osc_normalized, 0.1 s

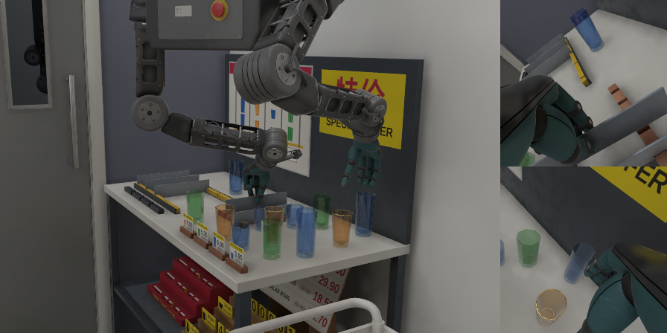R 194 -283 189, -13 20 -97, 99 -2 -14, 96, tips 15 -12 123, 21 106 124, 4 106 125, -13 107 122. L 270 61 71, 3 6 -100, -44 -89 -7, 0, tips 15 -41 124, 24 -53 125, 6 -54 125, -10 -42 56. Base. Camera -1128 -829 519, 82 54 -20, 55 -83 1

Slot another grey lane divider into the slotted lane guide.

[0.000, 0.000, 0.000, 0.000, 0.000, 0.000, -1.00, 0.000, 0.000, 0.000, 0.000, 0.000, 0.000, 0.000, 0.000, 0.000, 0.000, 0.000, 0.000, 0.005, 0.027, 0.081, 0.000, 0.000, 0.000, 1.00, 0.000, 0.000, 0.000, 0.000, 0.000, 0.000, 0.000, 0.000, 0.000, 0.000, 0.000, 0.000, 0.000, 0.000, 0.000]
